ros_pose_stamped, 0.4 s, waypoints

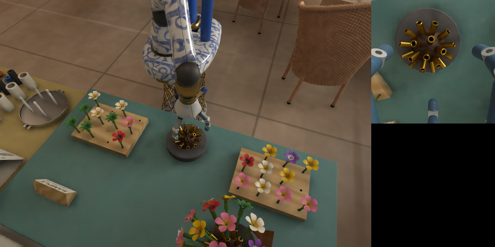R 452 249 155, 1 0 -100, 75 66 1, 123, tips 0 -70 146, 60 35 147, -60 35 147. Base. Camera 931 430 867, -55 -22 -81, -35 94 -1
pose: {position: {x: 0.4520, y: 0.2490, z: 0.1552}, orientation: {x: 0.410, y: 0.912, z: 0.003, w: 0.002}}
gripper: {position: 0.1233}
thumb: {thumb_x: 0.0000, thumb_y: -0.0702, thumb_z: 0.1463}
index: {index_x: 0.0602, index_y: 0.0345, index_z: 0.1468}
middle: {middle_x: -0.0601, middle_y: 0.0346, middle_z: 0.1468}
base: {forward: 0.0000, left: 0.0000, turn_left: 0.000}

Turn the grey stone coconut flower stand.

pose: {position: {x: 0.4432, y: 0.2352, z: 0.0977}, orientation: {x: 0.414, y: 0.910, z: 0.003, w: 0.002}}
gripper: {position: 0.1237}
thumb: {thumb_x: 0.0000, thumb_y: -0.0703, thumb_z: 0.1462}
index: {index_x: 0.0608, index_y: 0.0349, index_z: 0.1466}
middle: {middle_x: -0.0608, middle_y: 0.0349, middle_z: 0.1466}
